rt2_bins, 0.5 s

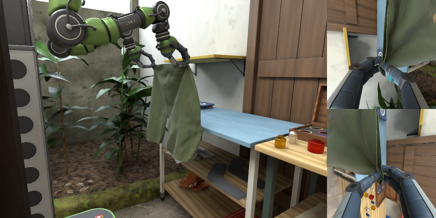R 511 -182 1123, 84 11 -53, 53 7 84, 0, tips 0 -7 146, 12 6 147, -12 4 147. L 512 154 1124, 84 -12 -53, -52 8 -85, 0, tips 0 6 147, 12 -6 148, -12 -7 148. Base. Camera -25 -926 1073, 49 85 -18, 87 -50 0

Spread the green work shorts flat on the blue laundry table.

0 117 127 216 128 128 128 255 128 128 128 128 128 128 128 128 128 116 128 217 128 128 128 255 128 128 128 128 128 128 128 128 128 128 128 128
